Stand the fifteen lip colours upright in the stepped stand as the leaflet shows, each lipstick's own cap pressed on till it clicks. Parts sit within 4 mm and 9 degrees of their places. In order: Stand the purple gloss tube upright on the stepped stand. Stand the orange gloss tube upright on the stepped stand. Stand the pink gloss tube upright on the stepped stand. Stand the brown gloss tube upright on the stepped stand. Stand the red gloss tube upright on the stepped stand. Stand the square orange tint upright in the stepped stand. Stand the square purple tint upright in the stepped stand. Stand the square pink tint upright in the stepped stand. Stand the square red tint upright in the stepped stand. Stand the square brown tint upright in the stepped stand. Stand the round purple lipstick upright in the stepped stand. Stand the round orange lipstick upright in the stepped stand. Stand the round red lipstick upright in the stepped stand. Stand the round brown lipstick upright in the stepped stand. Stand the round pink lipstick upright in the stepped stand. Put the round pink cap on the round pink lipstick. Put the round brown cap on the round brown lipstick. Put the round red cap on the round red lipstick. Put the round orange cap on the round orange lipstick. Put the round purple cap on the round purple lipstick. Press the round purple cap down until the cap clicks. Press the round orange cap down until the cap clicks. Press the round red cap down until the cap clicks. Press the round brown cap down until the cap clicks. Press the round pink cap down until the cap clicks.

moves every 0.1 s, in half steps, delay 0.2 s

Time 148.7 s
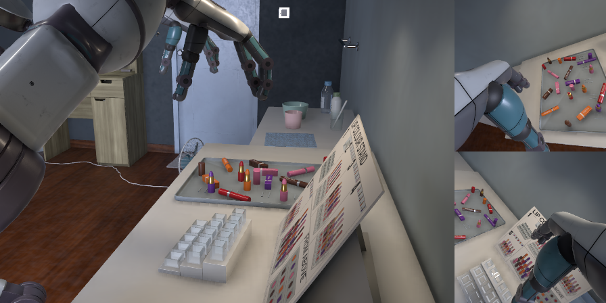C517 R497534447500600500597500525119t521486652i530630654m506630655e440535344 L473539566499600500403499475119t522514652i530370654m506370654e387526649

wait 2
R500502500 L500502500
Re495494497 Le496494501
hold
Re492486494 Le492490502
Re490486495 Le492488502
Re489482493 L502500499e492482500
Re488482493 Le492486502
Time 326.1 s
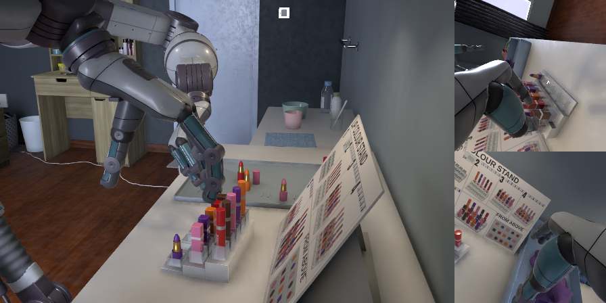C517 R478554387500600500598500478119t521486652i530630654m506630655e368497313 L492587482549582469550503587015t521466653i523417655m509446593e455511627

L549494617502514499500
L549494621502516499500e441476541
L550496625504518499500e448478534
L554500624504520499500e461482524
L547516609504520501500
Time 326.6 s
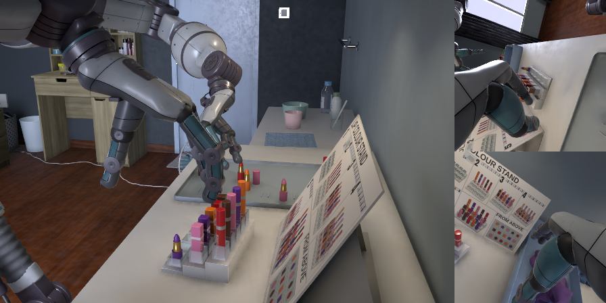C517 R478554388500600500598500478119t521486652i530630654m506630655e368496313 L504586511545582464560502580015t521466653i523417655m509446593e438505639

L535536581502516501500
L521552550502510501500
L511550522
L502536506
hold
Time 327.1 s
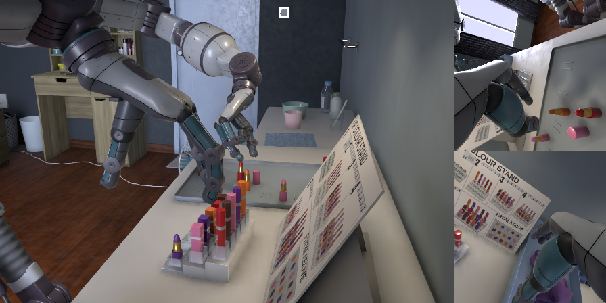C517 R478554388500600500598500478119t521486652i530630654m506630655e368496313 L512593532540582459571501570015t521466653i523417655m509446593e436506640

hold
L501500502
hold
L502508499
L502522499
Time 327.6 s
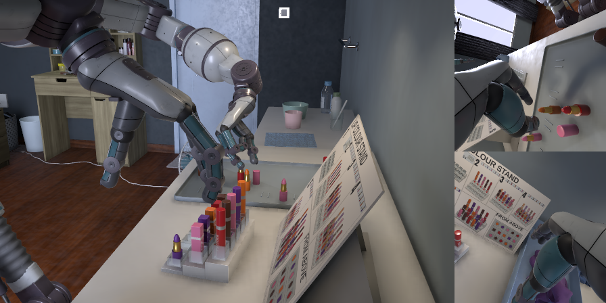C517 R478554387500600500598500478119t521486652i530630654m506630655e368496313 L512596533540582459571501571015t521466653i523417655m509446593e437507640

L500534500
L500540500
L500538500
L500532500
L500520500e507500496
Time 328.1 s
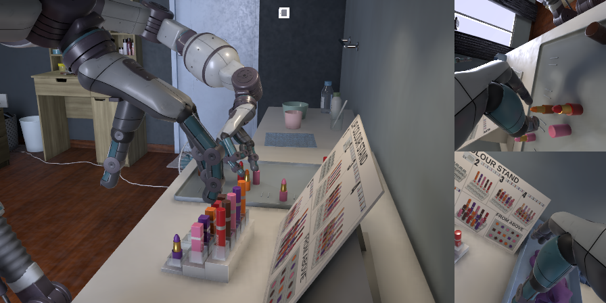C517 R478554387500600500598500478119t521486652i530630654m506630655e368496313 L512603533539582459571501571015t521466653i523417655m509446593e438510639

hold
hold
hold
hold
Lt501497500i501505500
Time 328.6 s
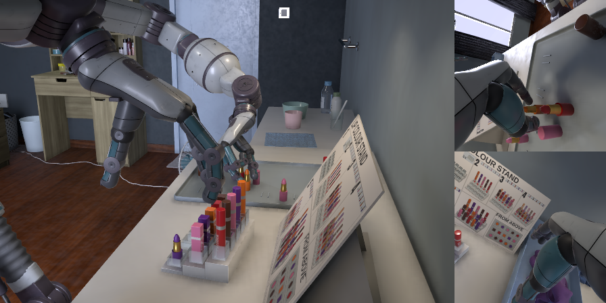C517 R478554387500600500598500478119t521486652i530630654m506630655e368496313 L512606533540582459571501571015t521466653i523417655m509446593e439510638

Lt501496500i501506500
Li501506500
Lt500497500i501506500
Lt500497500i501506500
Lt500497500i501506500
Lt499497500i500506500
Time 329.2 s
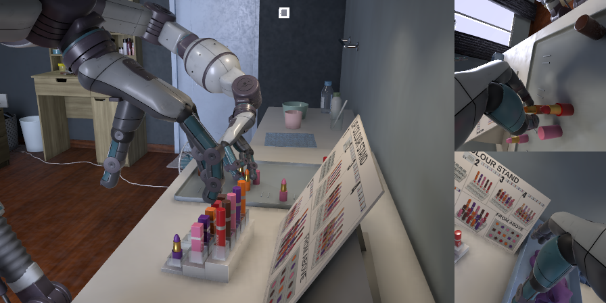C517 R478554387500600500598500478119t521486652i530630654m506630655e368496313 L512606533540582459571501571006t522462653i524425655m509446593e439510638

Lt499500500i500502499
Lt500496499i500505498m500500498
Lt501494498i501506497m500501496
L500486500
L500458500t501496499i501504499m500500496
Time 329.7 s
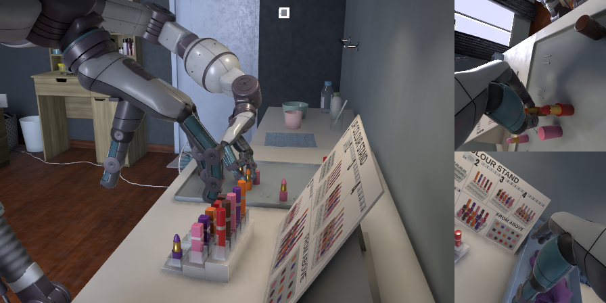C517 R478554387500600500598500478119t521486652i530630654m506630655e368496313 L512606533540582459571501571003t521461653i524430655m509446592e439510638

L494434487499502498500m500500496
L482422461495504497500m500500496
L469436432491506497500m500500497
L459464406488508495500e518502490
L452490389488510493500t501495499i500505499m500499498e532514480
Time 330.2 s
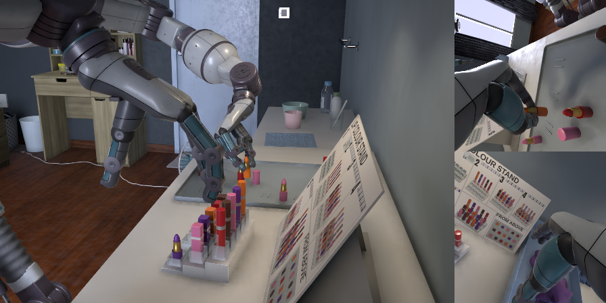C517 R478554388500600500598500478119t521486652i530630654m506630655e368496313 L510593527540581457572501569002t521460653i525430655m509446585e437506640

L451496385488508493500t501494499i500506498m500499498e536522475
L449496386488508495500t502493499i501507498m500499497e541526469
L449498386488508495500t501492498i501508497m500499497e547528463
L449496386488508495500t501491498m500500497e550530458
L449498384488508495500i501509497m500500498e553532453
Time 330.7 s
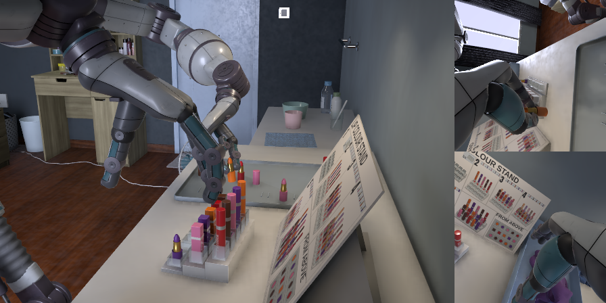C517 R478554387500600500598500478119t521486652i530630654m506630655e368496313 L498589498541574446577504564002t521460653i524430655m509445582e448512632

L451498385488508493500m500500498e555532446
L451498385486508494500e557532439
L449500386486508494500e558534435
L449506386484510494500e556542429
L456522402486508494500e541550434
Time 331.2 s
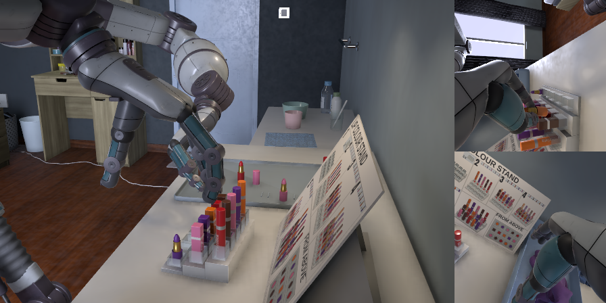C517 R478554387500600500598500478119t521486652i530630654m506630655e368496313 L485588468540566436581506558002t521460653i524430655m509444579e462519618

L469548432490506495500e521560450
L483558465493504496500e501558468
L492554488
L501532498
L498518501t502494498i501506498
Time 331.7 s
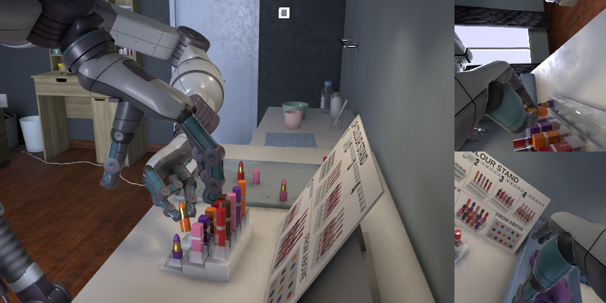C517 R478554387500600500598500478119t521486652i530630654m506630655e368496313 L477597449539558428585508552002t521460653i524430655m509444579e468532606

Lt501497499i500503499m500500501
Lm500501503
Lm500501504
L500502500501500502500
L499504498501502504500
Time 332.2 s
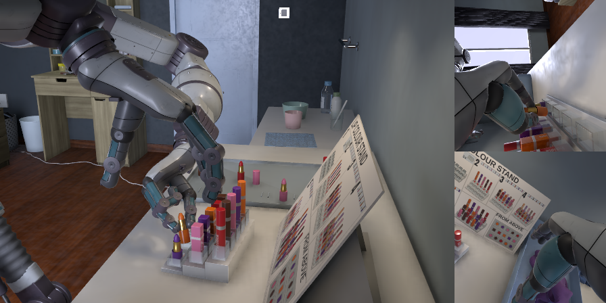C517 R478554387500600500598500478119t521486652i530630654m506630655e368496313 L477600449539558428585508552002t521460653i524429655m509445581e467534606

L499506498
L499508498
L499508502
L495506506
L495504510
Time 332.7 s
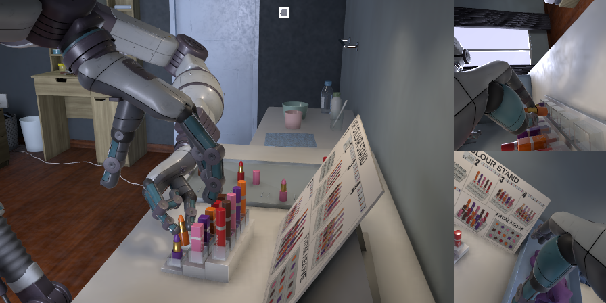C517 R478554387500600500598500478119t521486652i530630654m506630655e368496313 L477602449537559428585509552002t521460653i524429655m509445583e467535606

L494502508
L497502503503500503500
L503500495513500509500
L505500490520500511500t501496499i501504499m500500501e550448464
L509500487522500512500e554442457
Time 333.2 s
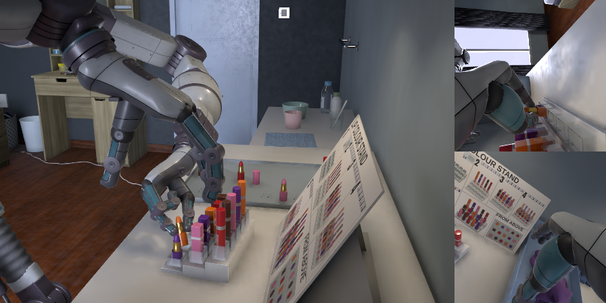C517 R478554388500600500598500478119t521486652i530630654m506630655e368496313 L476603450537560429585510552002t521460653i524429655m509445583e468534605

L507502488522500512500
L507502489522500512500t501495499i501505499m500500499
L505502488522500510500t501496499
L505504490520500511500
L505506490515500508500i500504498
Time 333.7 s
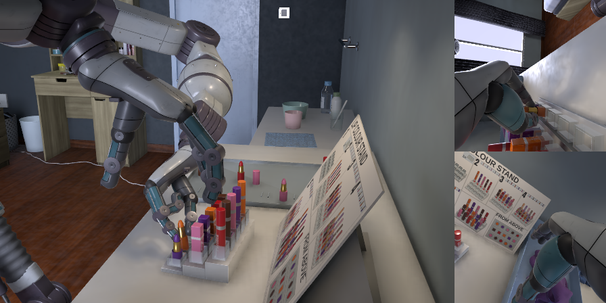C517 R478554387500600500598500478119t521486652i530630654m506630655e368496313 L477604448529576442584508554002t522460653i525429655m509445583e480522595

L504508493510500505500m500500501
hold
Li500504499
hold
hold
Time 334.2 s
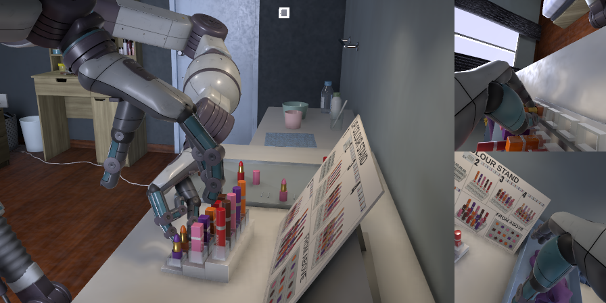C517 R478554387500600500598500478119t521486652i530630654m506630655e368496313 L478605447526583450584507554002t522460653i524429655m509445583e483519590

Lt500498499i500503499
Lt500499500i500501500
Lt500501500i500499500
hold
Lt500501500i500499500
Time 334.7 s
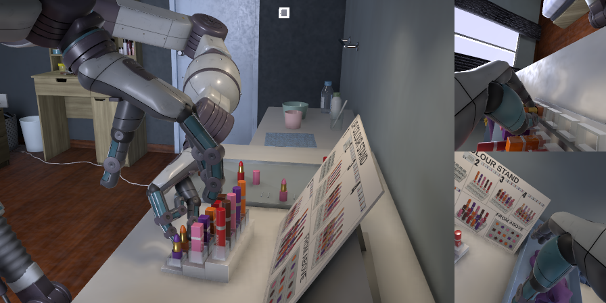C517 R478554387500600500598500478119t521486652i530630654m506630655e368496313 L478605447526583450584507554003t522461653i524429655m509445583e483519590

Lt500501500i500498500
Lt500504500i499496500
Lt500507500i499491499m500500503
Lt500505500i499492500m500499504
Li499494500m500498505
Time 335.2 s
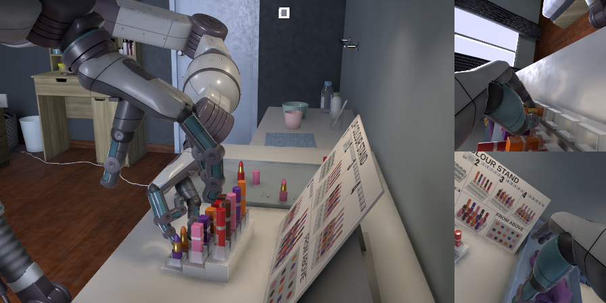C517 R478554387500600500598500478119t521486652i530630654m506630655e368496313 L478605447526583450584507554008t522463653i524425655m509445584e483519590

Lt500499500m500499504
hold
Lm500500502
Lm500500502
hold
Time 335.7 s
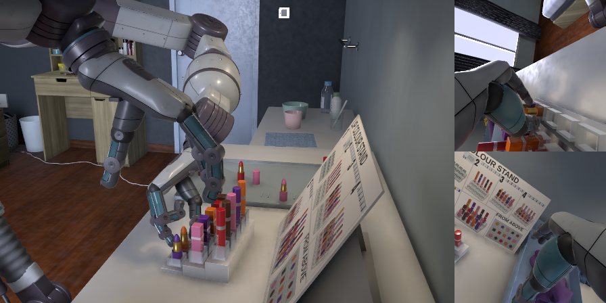C517 R478554387500600500598500478119t521486652i530630654m506630655e368496313 L478605447526583450584507554015t522466653i523418655m509444591e483519590

Lm500501501
L500502500m500501501
Lm500501501
L500496500m500501501
L500478500e506482498
L501458502e506468507
L503434511e499460519
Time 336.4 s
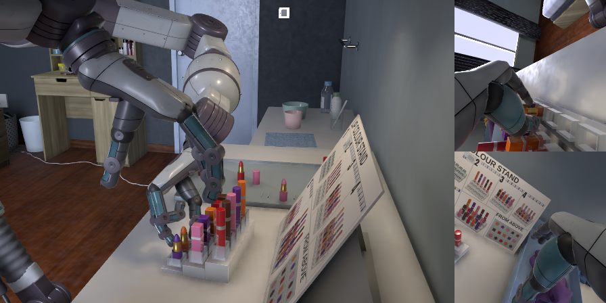C517 R478554387500600500598500478119t521486652i530630654m506630655e368496313 L478604447526583450584507554014t522466653i523418655m509446593e483518590

L509420529500502500500e488458537
L518420561502506499500e469464564
L529434590501510498500e453476581
L534452609499512498500e441484589
L536468614500512500500e436488588
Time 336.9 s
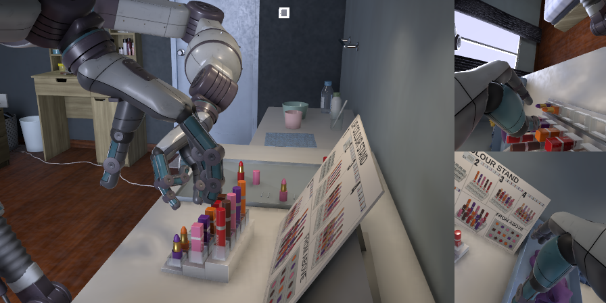C517 R478554387500600500598500478119t521486652i530630654m506630655e368496313 L481585458525583449586506551014t522466653i523418655m509446593e478508602

L539476618502510499500e435484582
L538486620502510499500e436488571
L538492620502510499500e436488567
L538496620502508499500e440486558
L540500622501508498500e442488551
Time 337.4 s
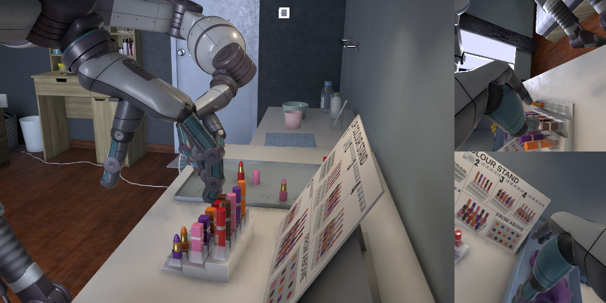C517 R478554387500600500598500478119t521486652i530630654m506630655e368497313 L490579488521582447590505543014t522466653i523418655m509446593e461505623

L540500622501508498500e443490546
L540506622502510499500e453490537
L538508622502510499500e457490532
L538512620504510499500e464492525
L538518620503510497500e470494519
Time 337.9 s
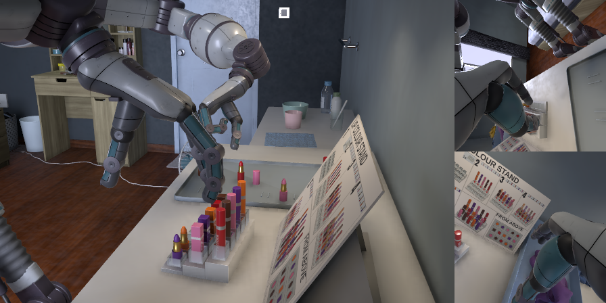C517 R478554387500600500598500478119t521486652i530630654m506630655e368496313 L500579520518581445593503536014t522466653i523418655m509446593e446502635

L539526618503512497500e477496515
L536538608501512498500e488502508
L526556580502510499500
L517564549
L506560521504502499500
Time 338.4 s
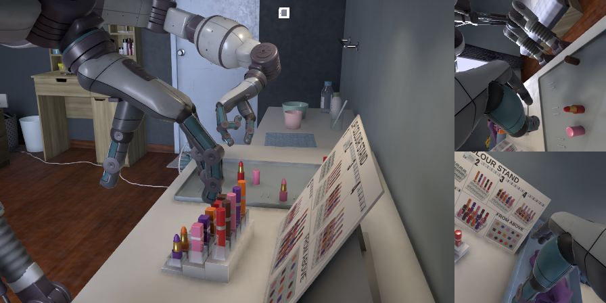C517 R478554388500600500598500478119t521486652i530630654m506630655e368497313 L508587547515581443596501527014t522466653i523418655m509446593e441502638

L502542508
L501520502
L500506500
hold
hold
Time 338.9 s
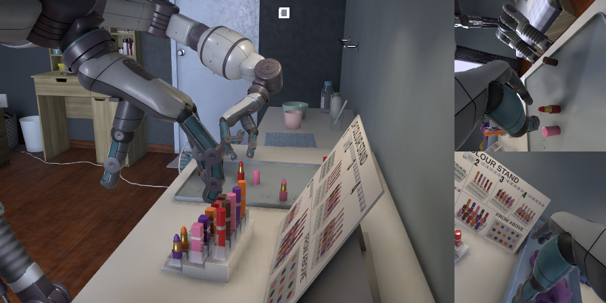C517 R478554387500600500598500478119t521486652i530630654m506630655e368497313 L509596550514582444597500526014t522466653i523418655m509446593e443505637

L500514500
L500528500
L500540500
L500542500
L500534500e510506493
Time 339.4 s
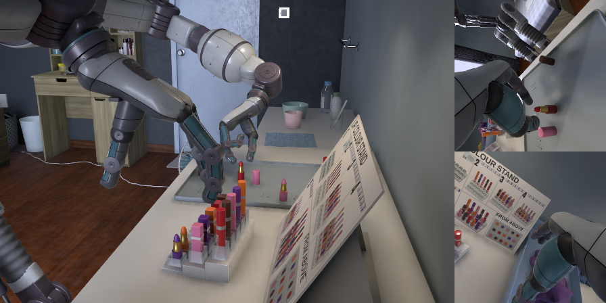C517 R478554387500600500598500478119t521486652i530630654m506630655e368497313 L509601550514582445597500526014t522466653i523418655m509446593e444507636

L500524500500500500500
L500512500
hold
hold
hold
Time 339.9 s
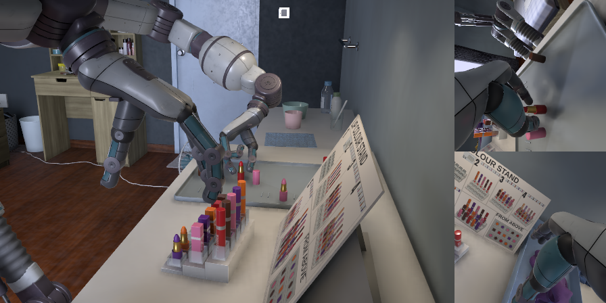C517 R478554387500600500598500478119t521486652i530630654m506630655e368497313 L509606550514582445597501526014t522466653i523418655m509446593e446508634

Lt500498500i501504500
Lt500496500i501505500
Li501505500
Lt499497500i500505500
Lt499497500i500505500
Lt500497500i501505500
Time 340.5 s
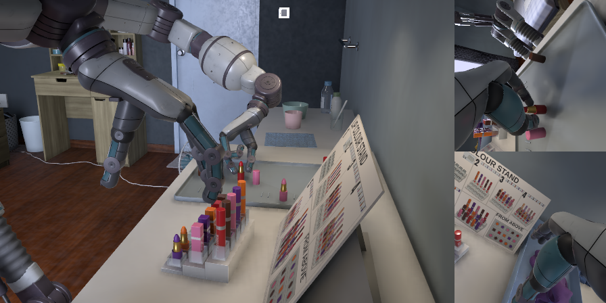C517 R478554387500600500598500478119t521486652i530630654m506630655e368497313 L509606550514582445597500526007t522462653i524424655m509446593e446508634

Lt500497500i501506500
Lt500496500i500503500
Lt500498500i500503499
Lt501495499i501506498m500500497
Lt501493498i501508497m500501496
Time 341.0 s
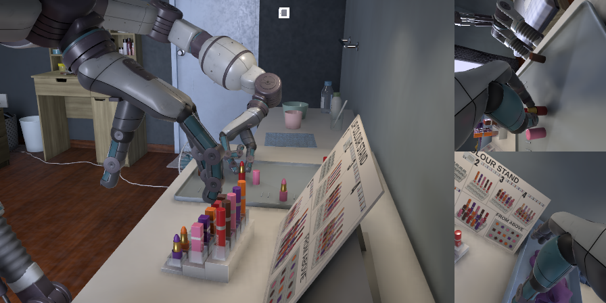C517 R478554387500600500598500478119t521486652i530630654m506630655e368497313 L509606550514582445597500526003t521460653i524428656m509446593e446508634

hold
L500486500t501492498i501509497m500500496
L500460500t501493498i501507498m500500496
L497436489498498501500t501496499i501505499m500500496
L488424466496496499500m500500496
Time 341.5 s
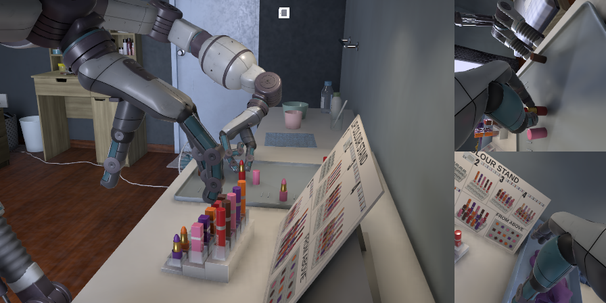C517 R478554387500600500598500478119t521486652i530630654m506630655e368497313 L509603550514582445597501526001t521459653i524429655m509446587e445507635

L479436437491494498500m500499497e486482510
L469462409489492497500m500499499e497492503
L464486394487490498500t501495499m500499500e505502496
L461498389485490500500t501494499i501507498m500499499e514512490
L462496388485490498500t501493498m500499498e517514487
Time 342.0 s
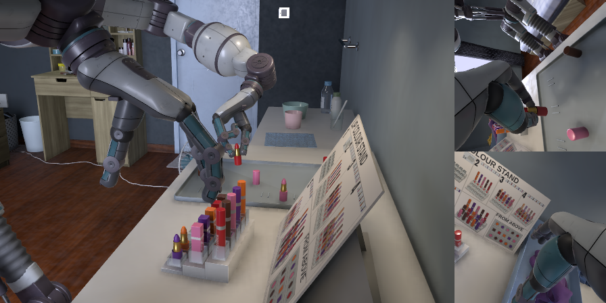C517 R478554387499600500598500478119t521486652i530630654m506630655e368497313 L503590532519578440595501532002t521459653i524429655m509445583e443504637

L460500387487490498500t502492498i501508497m500499497e522516483
L462498386489490497500t502491497i501509497e525520480
L460498387489492497500t502491498m500500498e532520474
L460498387487492498500e535522471
L462498386487490498500m500500499e538524466
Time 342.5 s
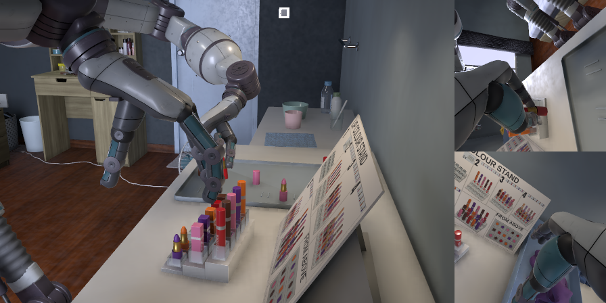C517 R478554387500600500598500478119t521486652i530630654m506630655e368496313 L494589502526572435592502540002t521459653i524429655m509444580e449508632

L462500388487490498500e540528461
L460498387487490498500e543528456
L460504387487490498500e545532453
L460508387484488496500e545536447
L466524406484488496500e535544450
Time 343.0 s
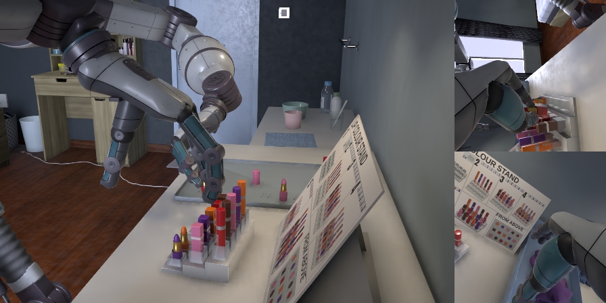C517 R478554387500600500598500478119t521486652i530630654m506630655e368496313 L485588473533564431588505547002t521459653i524429655m509444579e461515621

L477548436489492497500e520552461
L488558468493496498500e503552476
L495552489496498499500e494544487
L498534499
L498518501t501494498i501507498
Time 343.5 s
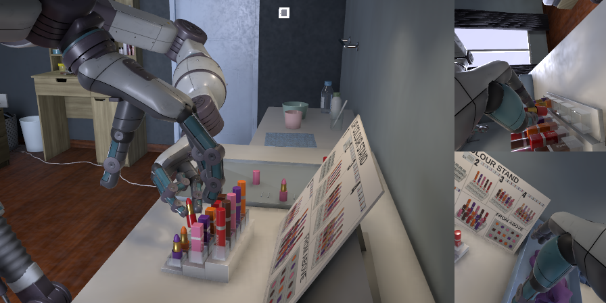C517 R478554387500600500598500478119t521486652i530630654m506630655e368496313 L480598458539558428585508552002t521459653i524429655m509444579e466526612

Lt501496499i500504499m500501501
Lm500501502
Li501505499m500501503
L500500500502500501500m500500503
L498500501505498503500
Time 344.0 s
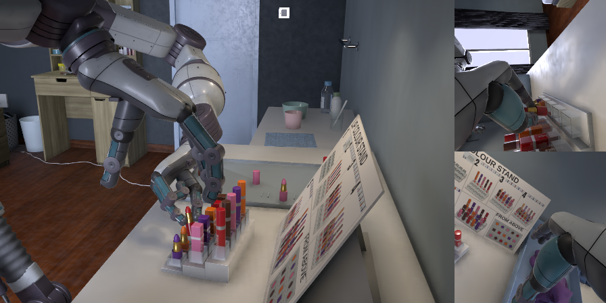C517 R478554387500600500598500478119t521486652i530630654m506630655e368496313 L480600458539558428585508552002t521459653i524429655m509445581e465527612

L498502501505498503500
L498508501504500501500
L499508502
L498506507
L497504509
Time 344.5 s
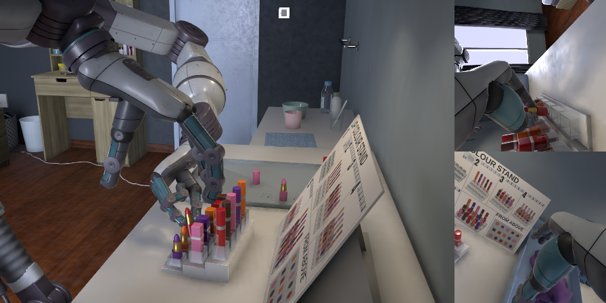C517 R478554387500600500598500478119t521486652i530630654m506630655e368496313 L479602458539560430585507553002t521459653i524429655m509445583e467525611

L495502510
L497502503505500503500
L501502496512500507500
L507500488518500511500m500500501
L509500487522500512500e558432449
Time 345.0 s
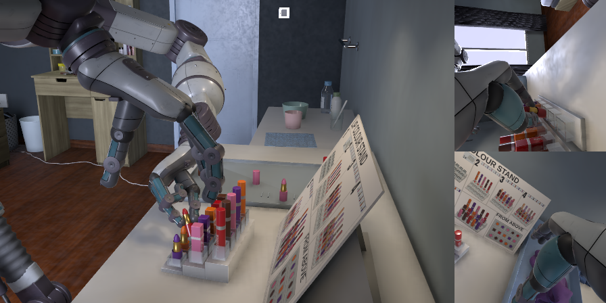C517 R478554388500600500598500478119t521486652i530630654m506630655e368496313 L478602459537564432584507553002t521459653i524429656m509445583e469522610

L509500487524500512500t502493499i501506498m500501500e560428442
L507500488524500512500t502494499m500500499e552436443
L505504488522500512500t501496499i500505498e542450446
L507504489517500509500t501495498i501506498e535458450
L506508492515500508500m500500499e527472458
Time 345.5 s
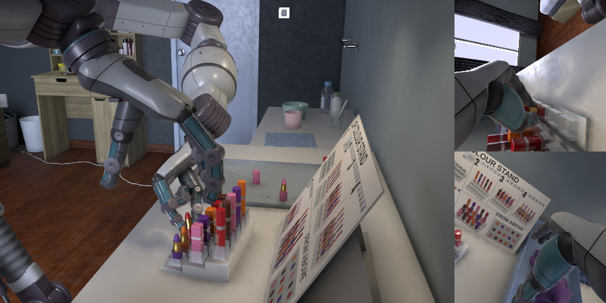C517 R478554387500600500598500478119t521486652i530630654m506630655e368496313 L480603457530579446584505554002t522459653i524429655m509445583e481507597

L505506494510500505500t501495499i501504499e518482470
L503502497505500503500m500500501
hold
Lt500496499
hold
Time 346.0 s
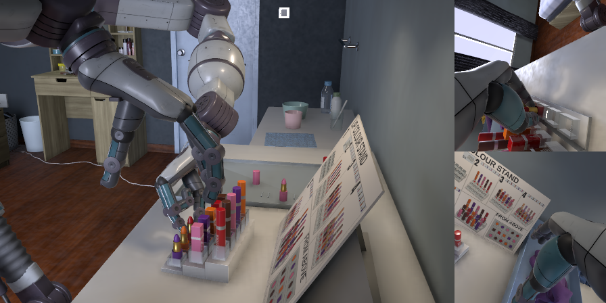C517 R478554387500600500598500478119t521486652i530630654m506630655e368496313 L481605456526584452583505555002t522459653i525429655m509445583e485503591

Lt500497499i500503499
Lt500499500i500501500
Lt500501500i500499500
hold
Lt500501500i500499500
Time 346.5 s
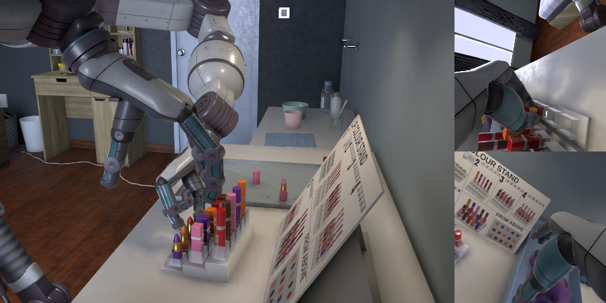C517 R478554387500600500598500478119t521486652i530630654m506630655e368496313 L481605456526584452583505555003t522460653i524428656m509445583e485503591

Lt500501500i500499500
L499500498t500504500i499496500
Lt500507500i499491500m500501503
Lm500500503
Lt500503500
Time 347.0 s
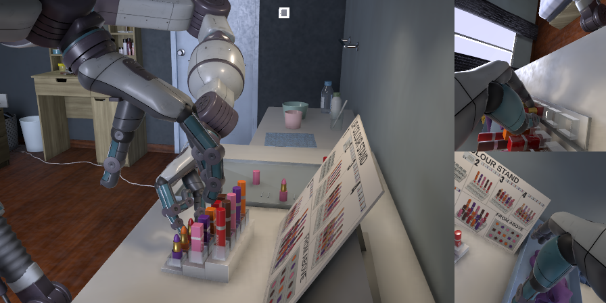C517 R478554387500600500598500478119t521486652i530630654m506630655e368496313 L481605456526584452583505555009t522464653i524423655m509445584e486503591

Lt499500500m500500503
Lt500499500i500499499
Lm500500503
Lm500500503
Li499500500
Lm499500503
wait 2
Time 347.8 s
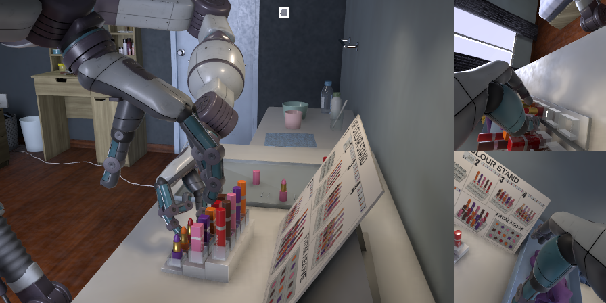C517 R478554387500600500598500478119t521486652i530630654m506630655e368496313 L481605456526584452583505555014t521466653i523418655m509446592e486503591

L501502502m500500501
hold
L500496500
L500478500
L499456502
L499432511
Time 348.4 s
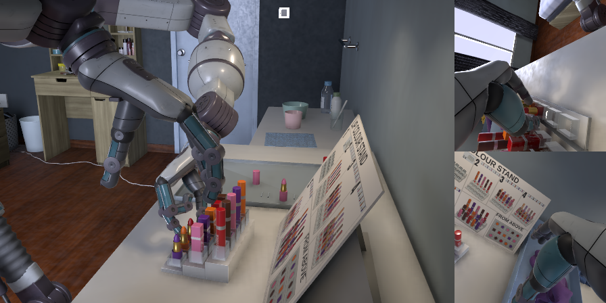C517 R478554387500600500598500478119t521486652i530630654m506630655e368496313 L481603456526584452583505555014t521466653i523418655m508446593e485502591

L497418526499496498500e481440541
L505412557499490496500e460434568
L513420584496486495500e435448597
L530440602496484495500e417476613
L548460607496486495500e411498608
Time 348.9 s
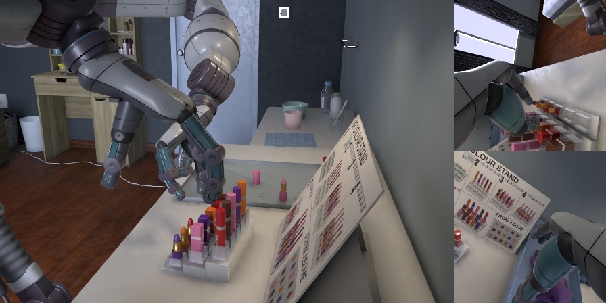C517 R478554387500600500598500478119t521486652i530630654m506630655e368496313 L482583466532582453580503560014t521466653i523418655m508446593e477489606

L567476605496488495500e413510595
L576484602497488497500e419516578
L582490599499488496500e429518563
L584494598499490496500e440514549
L585500598499490496500e451512538
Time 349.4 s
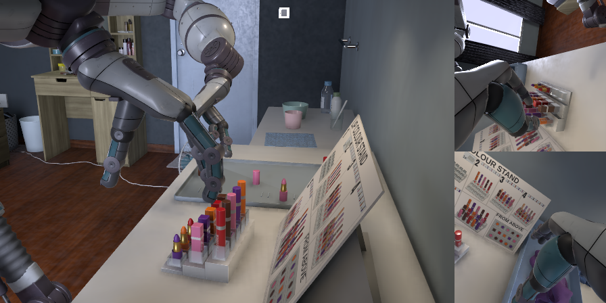C517 R478554387500600500598500478119t521486652i530630654m506630655e368496313 L499575493541579455573502569014t521466653i523418655m508446593e455491629

L591498594499490496500e459508531
L590504592499490496500e472510519
L591504590499490496500e483504511
L595506587499490496500
L594510585499490496500
